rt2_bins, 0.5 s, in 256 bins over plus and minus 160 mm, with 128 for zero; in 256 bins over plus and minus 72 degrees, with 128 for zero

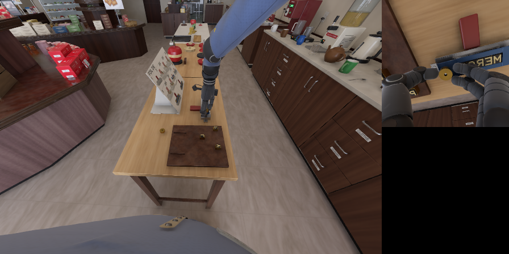R 716 100 871, -1 0 -100, 100 -9 -1, 28, tips 0 -26 159, 15 24 160, -15 25 160. Camera 133 21 1369, 65 19 -74, 28 -96 0

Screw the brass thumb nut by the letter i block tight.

0 128 128 129 128 127 119 223 128 129 128 128 120 128 128 124 128
